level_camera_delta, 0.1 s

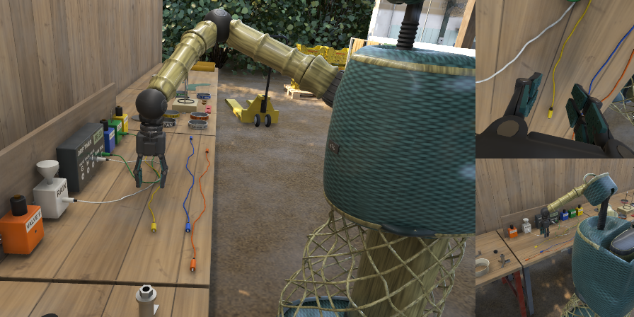R -222 478 971, 1 100 -7, 99 0 12, 56. Base. Camera 575, 3 37 93, 100 -9 0

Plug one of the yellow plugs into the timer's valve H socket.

R517510447499491500500 B500500500
